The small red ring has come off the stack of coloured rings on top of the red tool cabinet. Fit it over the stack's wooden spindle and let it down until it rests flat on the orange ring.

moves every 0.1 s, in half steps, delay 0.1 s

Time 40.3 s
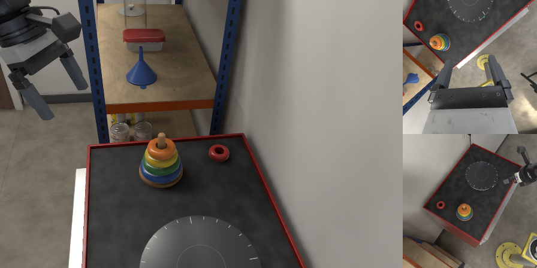C541 R459576352540591490462506408068

hold
R504506504
R512514514500498503500
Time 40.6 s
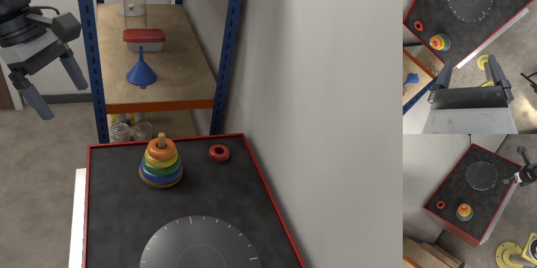C541 R459577352540591490462506408068

R523528528497494506500
R537542543493492507500
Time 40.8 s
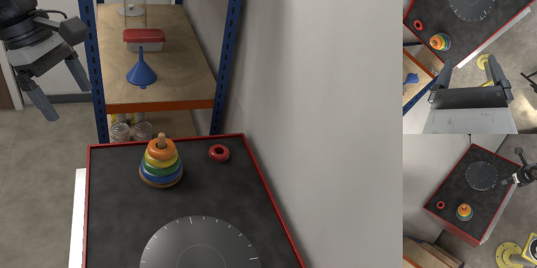C541 R461579355538592490464505407068

R548554554492492506500
R553558561490492505500
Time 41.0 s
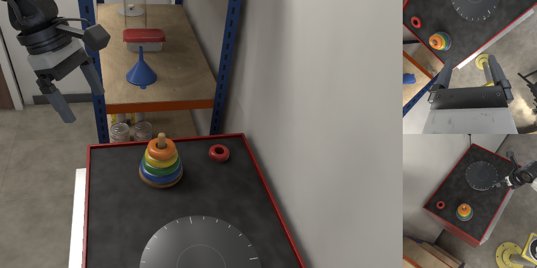C541 R465584359536592488466502406068

R556558564489494503500
R557558565487496499500
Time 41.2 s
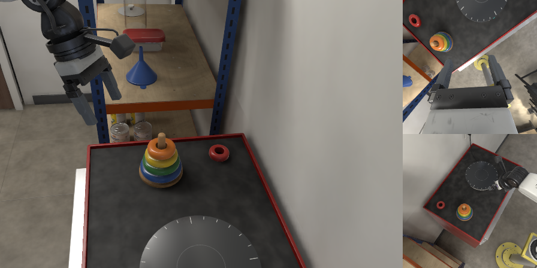C541 R470590365535592486468497405068

R557558565489496495500
R557556565488496492500
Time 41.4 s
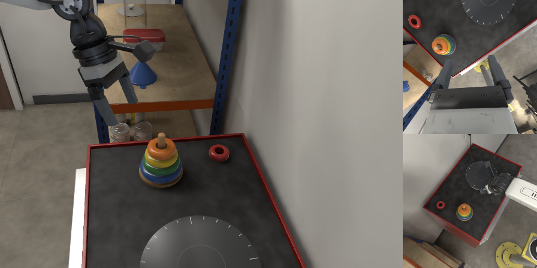C541 R477596372536591482470493405068

R557556565488496489500
R557556565490496488500
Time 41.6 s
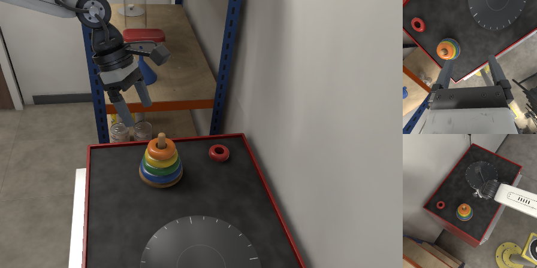C541 R484604381540589477471489405068

R560556565493496485500
R560556565494496483500
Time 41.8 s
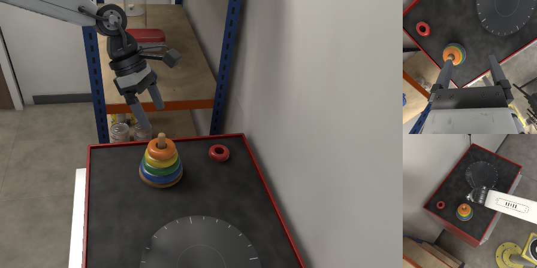C541 R491610388545586475472487405068

R558558566497496483500
R558558566500496483500
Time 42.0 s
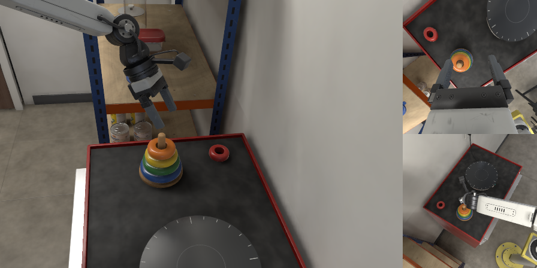C541 R497616395551582474472488405068

R558560563502494483500
R560562562504494484500
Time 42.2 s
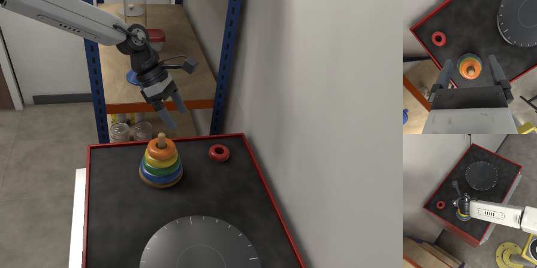C541 R503622402556579476473490404068

R558564561505494486500
R558566558505494486500
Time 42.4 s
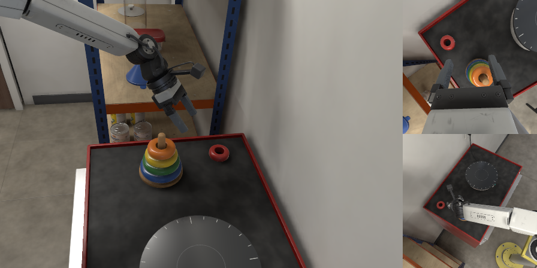C541 R510629409561577478475493403068

R557568554505494489500
R555572549507496490500
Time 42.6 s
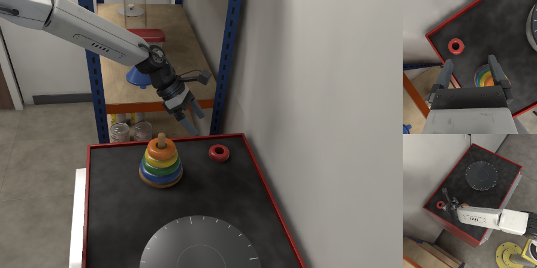C541 R514635413564575480476495403068

R548564540507496493500
R538552527504498496500
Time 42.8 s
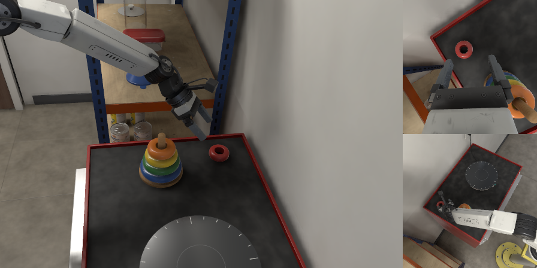C541 R521644419567573484478499403068

R523532514503498497500
R510516507
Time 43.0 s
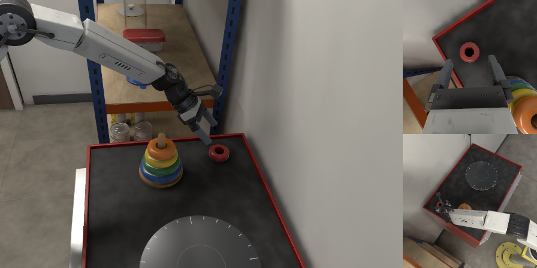C541 R524648421567572485478500402068

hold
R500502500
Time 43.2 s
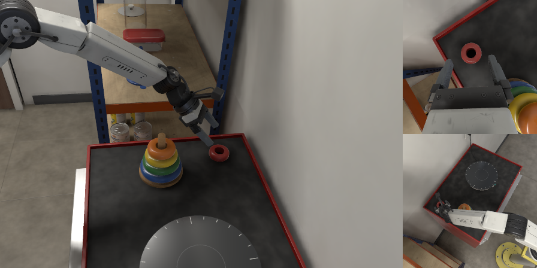C541 R524648421568572485479500402068

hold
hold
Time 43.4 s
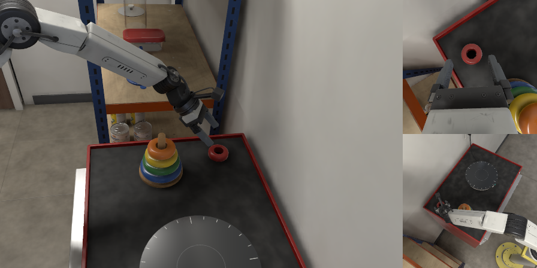C541 R524648421568572485479500402068

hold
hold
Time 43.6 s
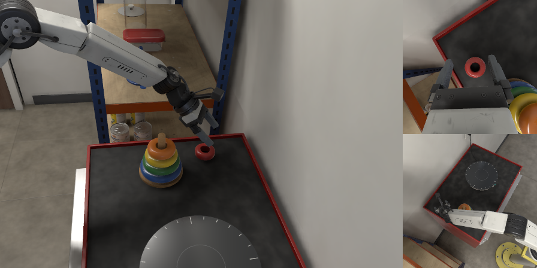C541 R524648421568572485479500402068

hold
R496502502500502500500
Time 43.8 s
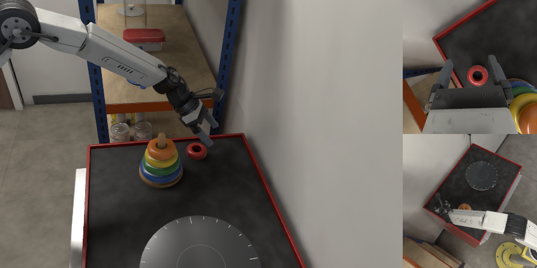C541 R524648421568572485479500402068

R490504502500506500500
R483508500500510500500
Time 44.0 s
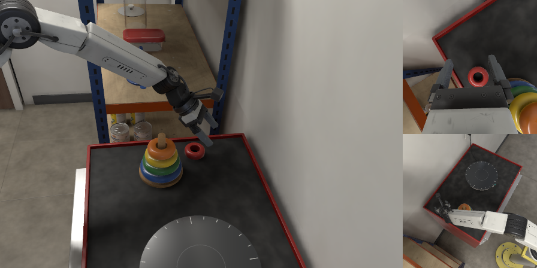C541 R523649421567572484477500403068

R477510501500514500500
R477510501500516500500
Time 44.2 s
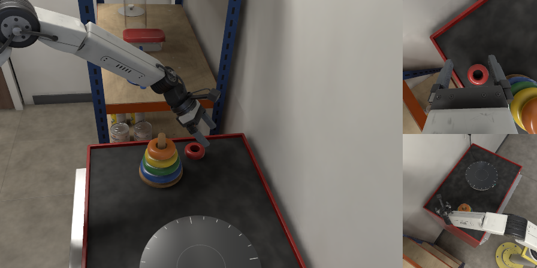C541 R522650421567572482473500404068

R480512501500514500500
R487510499500510500500
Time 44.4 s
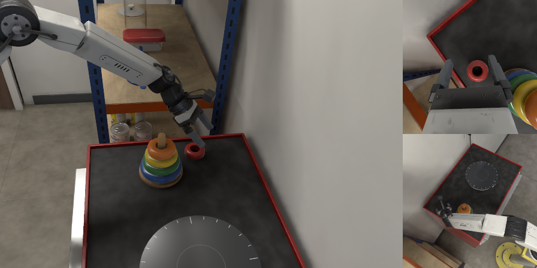C541 R519651421565572477467500406068

R494506500
R499504501
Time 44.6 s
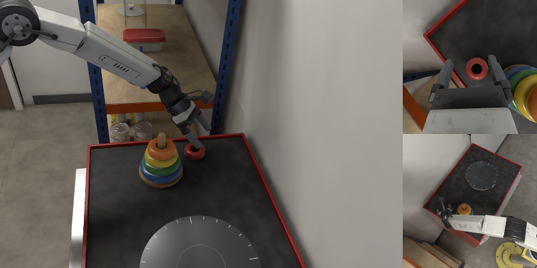C541 R518652421565572476465500406068

hold
hold
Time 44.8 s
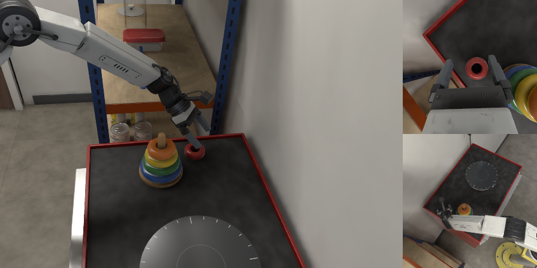C541 R518652421565572476465500406068

hold
R496500499499504501500
R489500500499508501500
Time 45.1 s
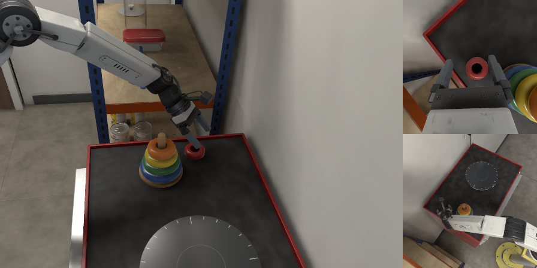C541 R518652421565572476465500406068

R483500503501514501500
R480498503501520501500
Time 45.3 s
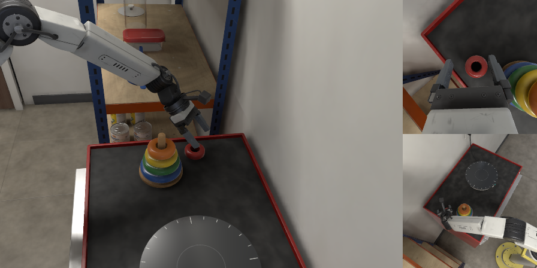C541 R516652421563572473461500408068

R477498503500526500500
R477500503500528500500
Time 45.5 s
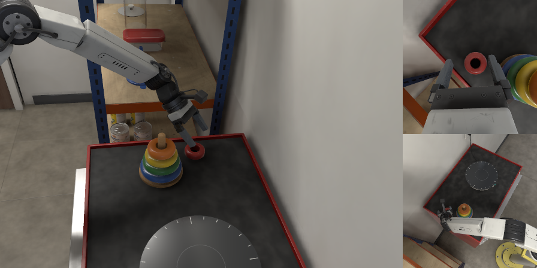C541 R514652422560573467451500413068

R479502502500524500500
R480504503500518500500
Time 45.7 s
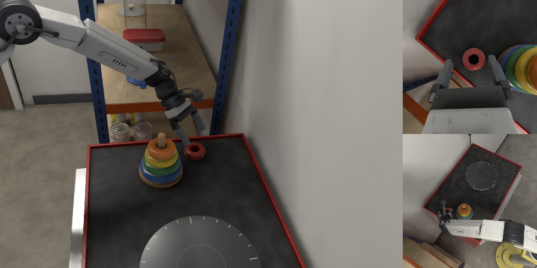C541 R511652422557573461443500418068

R487504502500512500500
hold
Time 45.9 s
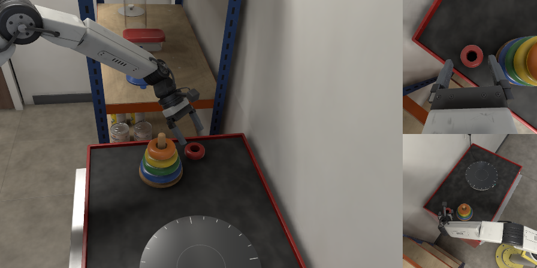C541 R510652422555573459440500420068

R499502499
hold
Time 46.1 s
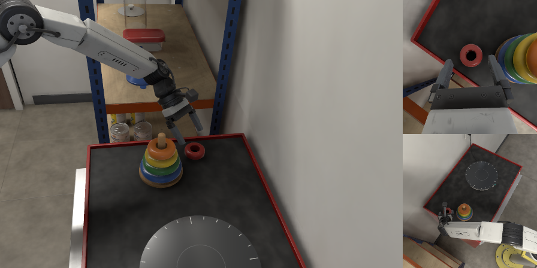C541 R510653422555573458439500421068

hold
hold
R506508497
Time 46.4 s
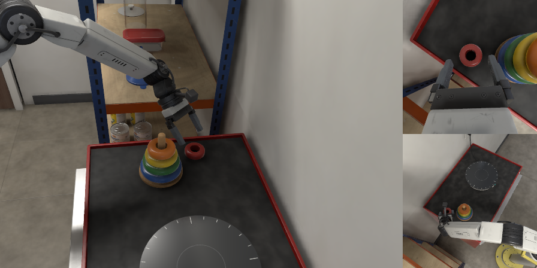C541 R510653422555573458439500421068

R508518494499500501500
R512532490
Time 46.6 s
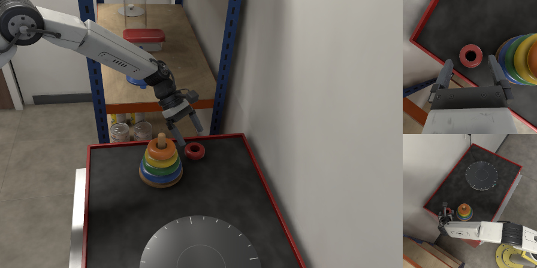C541 R510654422554573458439500421068

R515540487
R514538488
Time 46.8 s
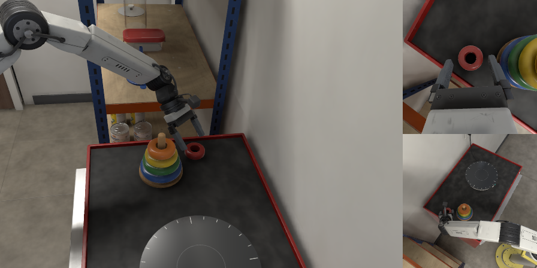C541 R512657421554573458439499421068

R510532493
R506522497
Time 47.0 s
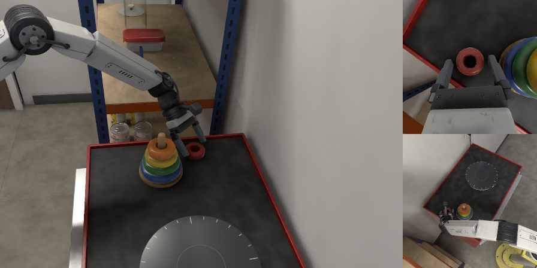C541 R513662420554573458439499421068

R503514497
hold
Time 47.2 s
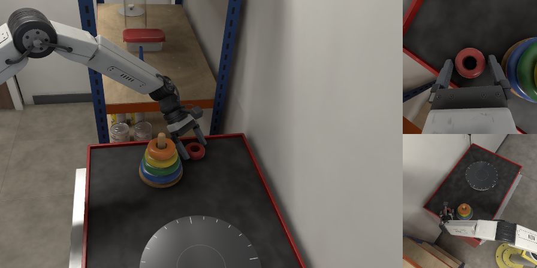C541 R513664419554573458439499421068

hold
R500500500500500500478
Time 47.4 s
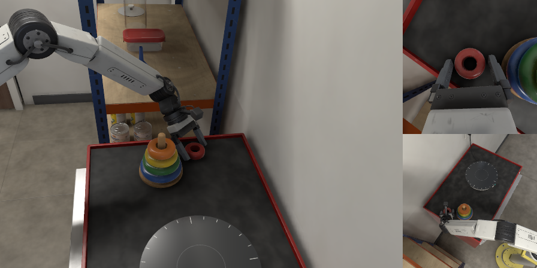C541 R514664419554573458439499421068

hold
hold
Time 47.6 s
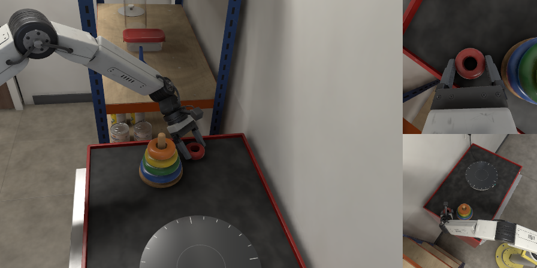C541 R514664419554573458439499421055

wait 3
R500488500
R499474499
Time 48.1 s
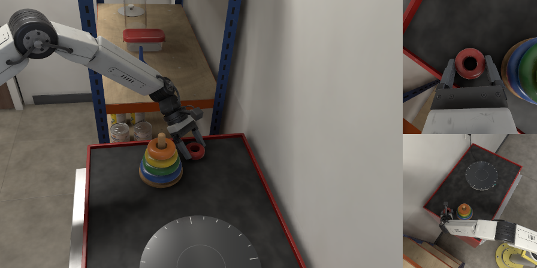C541 R514664419554573458439499421055

R498450496500496500500
R498428493500492500500
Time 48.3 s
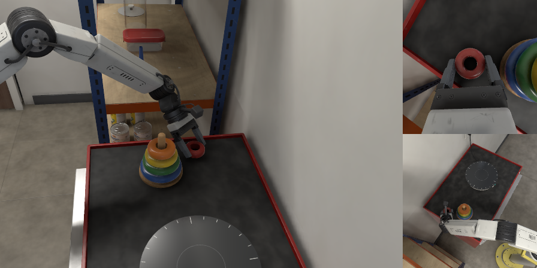C541 R513661419554573458439499421055

R495416490500482500500
R494416486500474500500
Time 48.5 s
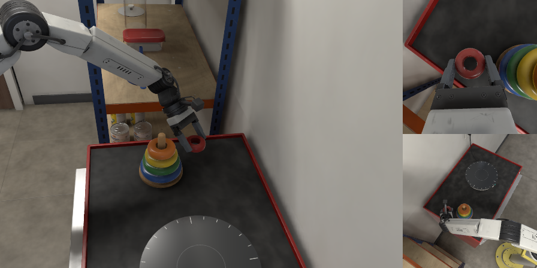C541 R513654418555573460442499419055

R494422483500468500500
R492430482500466500500
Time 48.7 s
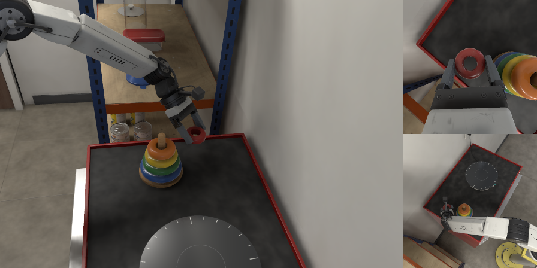C541 R512643417560573467452500412055

R488436478500466500500
R484438474500468500500
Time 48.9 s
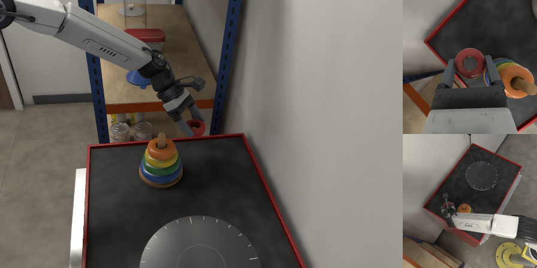C541 R512637415563573473461499408055

R478438462500470500500
R470444453500472500500
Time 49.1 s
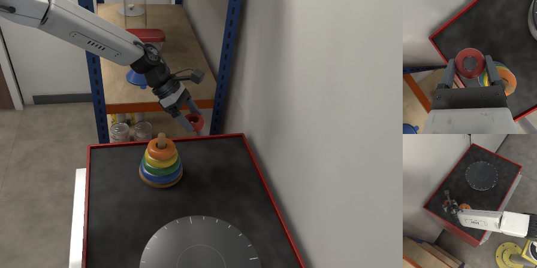C541 R509629411566573482475499403055

R467466450500480500500
R468488456
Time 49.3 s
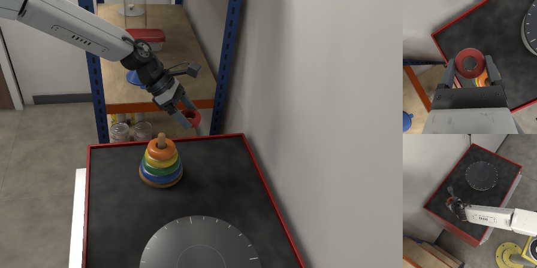C541 R506623406568573489484500401055

R477500472
R490502490
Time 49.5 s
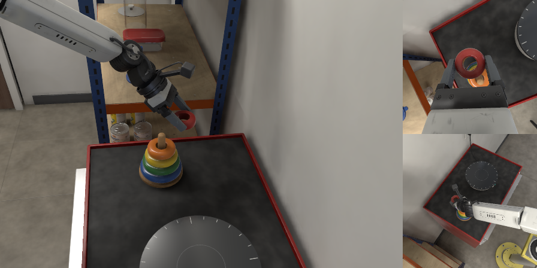C541 R503623402568573490486500401055

R497504497
hold
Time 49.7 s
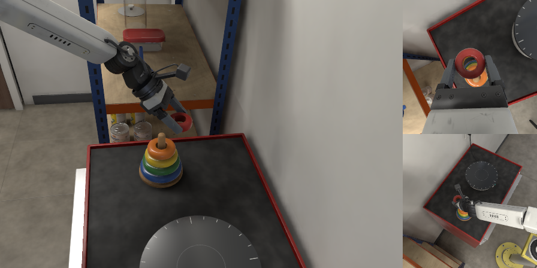C541 R502623401568573490486500401055

hold
R500500500500498500500
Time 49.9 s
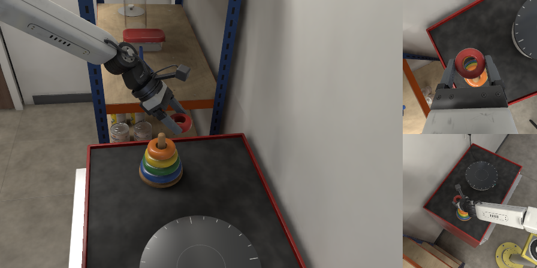C541 R502623401568573490486499401055

hold
hold
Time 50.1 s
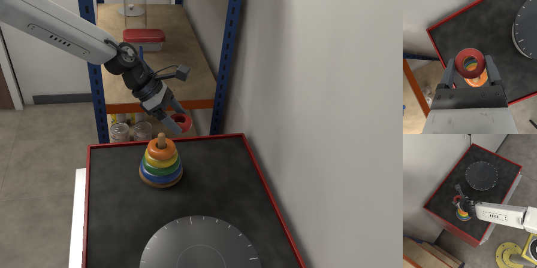C541 R502623401568573491487499401055

R489500500
R474502498
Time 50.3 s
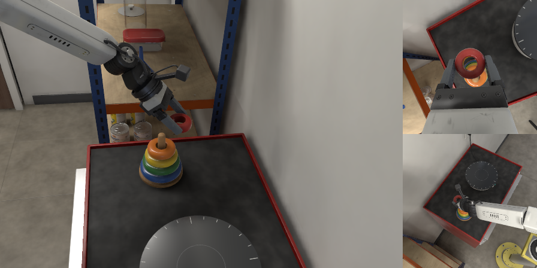C541 R502623401568573491487499401055

R463504498501500501500
R458510498
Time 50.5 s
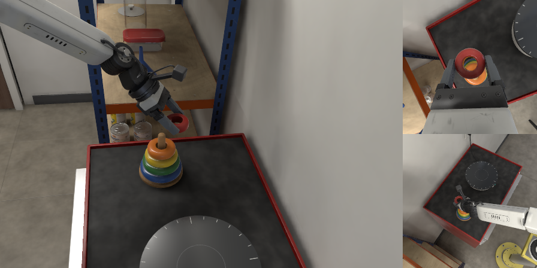C541 R499624401568573491487499401055

R465518500
R479524499
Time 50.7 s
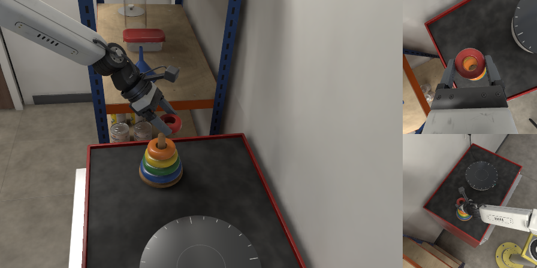C541 R495624401568573491487500401055

R490528499
R497530500
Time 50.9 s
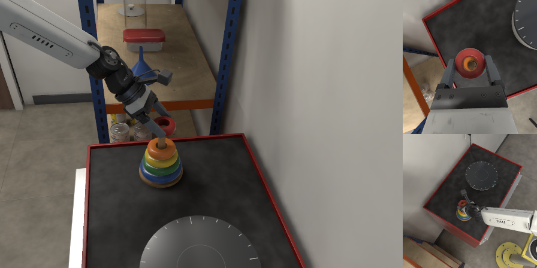C541 R492628400568573491487500401055

R499534501
R500538500
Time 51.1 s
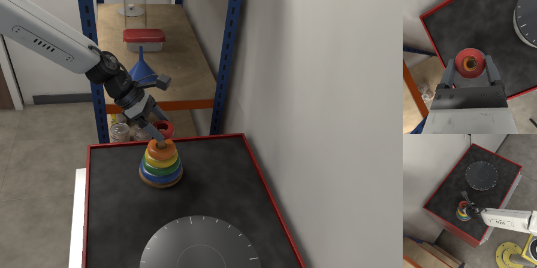C541 R492631400568573491487500401055

R500536500
R500532500
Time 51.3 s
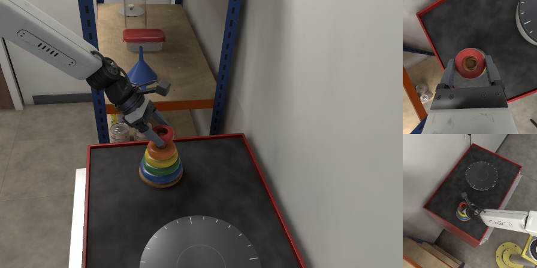C541 R492635401567573491487500401055

R500522500
R499514499
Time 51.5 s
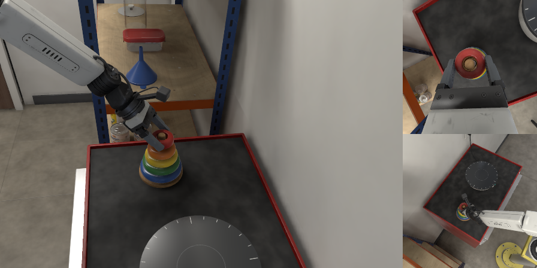C541 R492638401568573491487500401055

hold
hold
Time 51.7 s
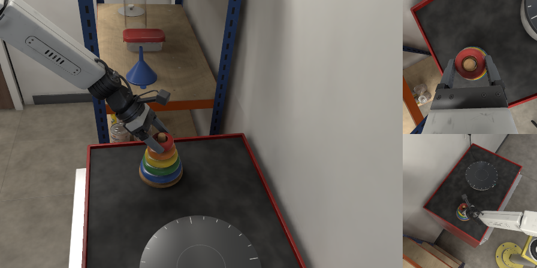C541 R492639401568573491487500401055

R500502500500502500513
hold
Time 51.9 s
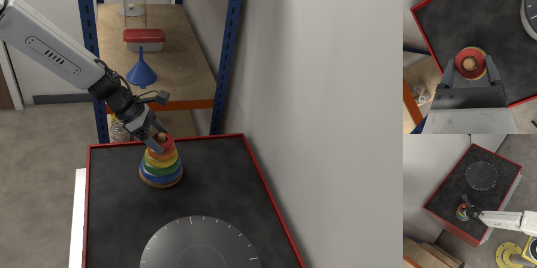C541 R492639400568573491487500401055

hold
hold
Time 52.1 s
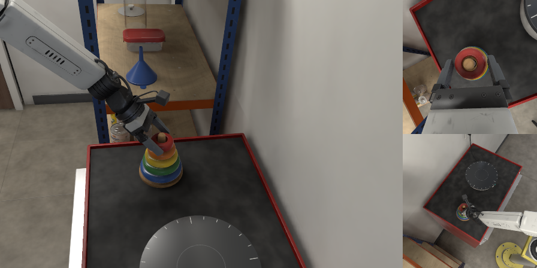C541 R492640400568573491486500401068

R500498500
R493492502
